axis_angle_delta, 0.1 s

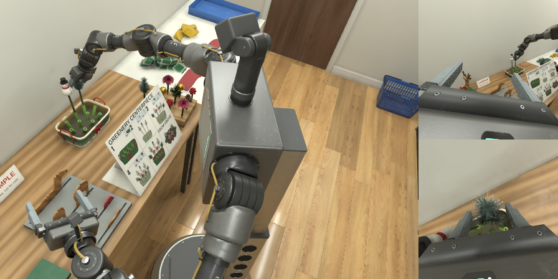R 674 -619 185, 41 -15 -90, -60 -79 -15, 75. L 513 246 513, 57 -82 -7, -79 -53 -30, 110. Base. Camera 262 736 1295, -13 -68 -72, -99 5 14

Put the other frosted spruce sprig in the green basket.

right position: -0.1 0.0 0.2; rotation: 0.62 0.36 0.70 0.3
left position: 0.0 0.0 0.0
base: 0.0 0.0 0.0
